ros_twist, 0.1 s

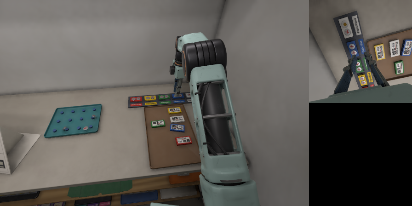R 670 82 82, 0 0 -100, -97 -22 0, 29. Base. Camera 1 143 638, 71 7 -70, 10 -99 0

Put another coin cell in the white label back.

twist: {linear: {x: -0.115, y: 0.207, z: -0.001}, angular: {x: 0.00, y: 0.00, z: 0.00}}
gripper: {position: 0.029}
cmd_vel: {linear: {x: 0.000, y: 0.000}, angular: {z: 0.00}}
